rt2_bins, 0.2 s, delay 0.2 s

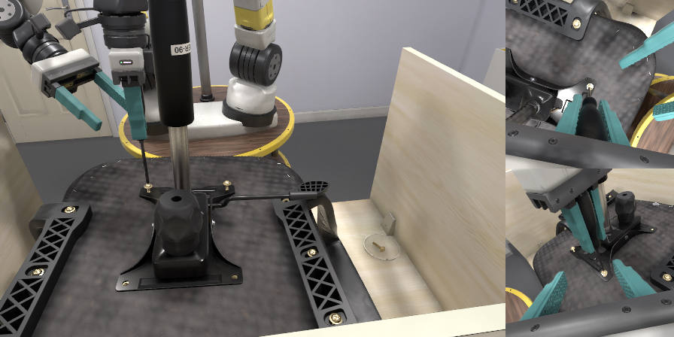R 434 -174 369, 47 68 -57, 82 -57 0, 74. L 495 -116 363, 6 -6 -100, -99 -13 -5, 27. Camera 1071 21 645, -82 10 -56, 13 99 -2

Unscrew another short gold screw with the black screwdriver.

0 128 128 128 128 128 128 83 128 128 127 130 128 105 255
